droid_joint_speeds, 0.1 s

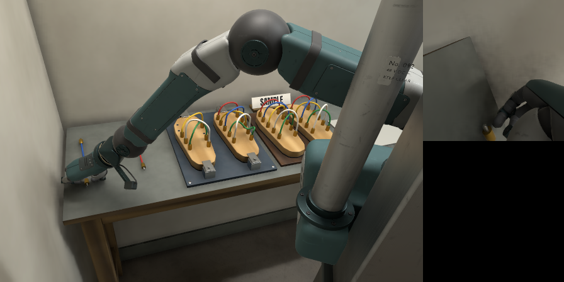R joints -91 67 75 -11 -42, 62 725 -7, 40 30 -87, -54 84 5, 11, tips 17 28 106, 18 66 108, 6 43 75. Torso joints 683. Base. Camera -436 279 612, 77 18 -61, 27 -96 6

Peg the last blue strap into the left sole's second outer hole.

[-0.01, 0.03, -0.03, 0.01, 0.01, 0.88, 0.000, 0.000, 0.000, 0.000, 0.000, 0.000, 0.000, 0.000, 0.000, 0.000, 0.000, 0.000, 0.00]
